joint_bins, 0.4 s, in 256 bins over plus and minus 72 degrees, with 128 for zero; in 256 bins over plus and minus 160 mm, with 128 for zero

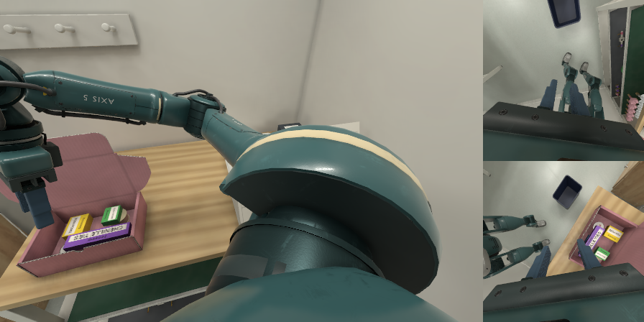R joints 81 38 -61 100 -85 98 -20, 463 -117 1139, 2 30 -95, 99 -14 -3, 52. L joints 86 53 -86 95 98 -100 47, 438 274 1030, -24 -3 -97, 8 -100 1, 26. Torso joints 471. Base. Head -66 39. Camera 64 -77 1410, 32 -71 -63, -91 -41 0

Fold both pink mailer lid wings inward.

128 128 128 128 128 128 128 121 128 128 128 128 128 128 128 59 128 159 163 102 128 128
